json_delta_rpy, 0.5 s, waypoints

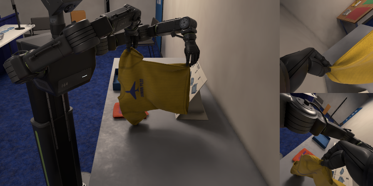R 242 248 456, 1 0 -100, -60 80 0, 0, tips 13 32 105, 18 43 106, 4 41 105, -11 38 102, -23 40 92. L 479 426 376, 0 0 -100, -68 74 0, 0, tips 11 -35 104, 18 -40 105, 3 -42 106, -10 -38 102, -24 -40 92. Base. Camera 939 -651 808, -51 73 -46, 82 58 1

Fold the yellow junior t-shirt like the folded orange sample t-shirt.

{"right": {"position": {"x": 30.7, "y": -46.2, "z": -44.8}, "rotation": {"roll": 0.0, "pitch": 0.1, "yaw": 0.2}, "thumb": {"thumb_x": 5.9, "thumb_y": 39.5, "thumb_z": -24.6}, "index": {"index_x": -2.5, "index_y": -22.3, "index_z": -12.1}, "middle": {"middle_x": 0.2, "middle_y": -10.3, "middle_z": -6.0}, "ring": {"ring_x": 0.0, "ring_y": 0.8, "ring_z": -0.1}, "little": {"little_x": 0.0, "little_y": 0.7, "little_z": 0.0}}, "left": {"position": {"x": 33.7, "y": -44.4, "z": -44.4}, "rotation": {"roll": 0.0, "pitch": 0.0, "yaw": -0.1}, "grip": 0.01, "thumb": {"thumb_x": 7.1, "thumb_y": -35.4, "thumb_z": -22.7}, "index": {"index_x": -3.7, "index_y": 21.8, "index_z": -12.3}, "middle": {"middle_x": 2.2, "middle_y": 13.1, "middle_z": -7.5}, "ring": {"ring_x": 0.1, "ring_y": 0.3, "ring_z": -0.3}, "little": {"little_x": 0.1, "little_y": 0.0, "little_z": 0.0}}, "base": {"forward": 0.1, "left": 0.0, "turn_left": 0.0}}
